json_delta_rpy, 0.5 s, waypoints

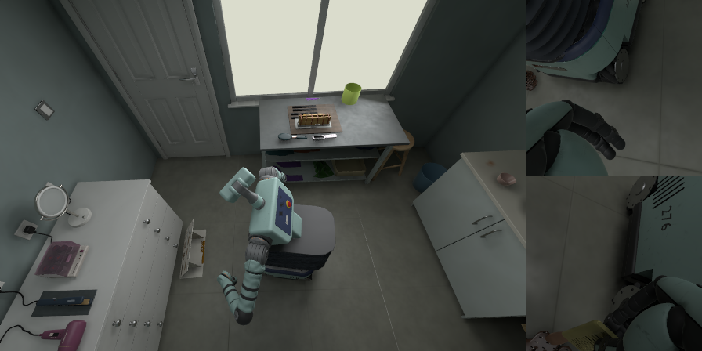R 195 -290 164, 37 -8 -92, -76 55 -35, 0, tips 12 33 104, 18 44 105, 4 46 105. L 362 343 350, 25 43 -87, 47 73 50, 30, tips 13 -18 104, 18 -60 105, 3 -61 105. Base. Camera 58 531 1996, 10 -56 -82, -99 -12 -4

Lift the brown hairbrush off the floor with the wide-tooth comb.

{"right": {"position": {"x": 3.0, "y": -2.5, "z": 9.3}, "thumb": {"thumb_x": 1.3, "thumb_y": 10.2, "thumb_z": -3.4}, "index": {"index_x": -0.6, "index_y": -7.3, "index_z": -2.9}, "middle": {"middle_x": 0.0, "middle_y": -2.2, "middle_z": -1.0}}, "left": {"position": {"x": 0.0, "y": -0.1, "z": 0.0}, "rotation": {"roll": 0.0, "pitch": 0.1, "yaw": 0.0}, "thumb": {"thumb_x": 0.1, "thumb_y": 0.2, "thumb_z": 0.0}, "index": {"index_x": 0.0, "index_y": 0.1, "index_z": 0.0}, "middle": {"middle_x": 0.0, "middle_y": -0.2, "middle_z": -0.3}}, "base": {"forward": -0.1, "left": -0.1, "turn_left": 0.0}}
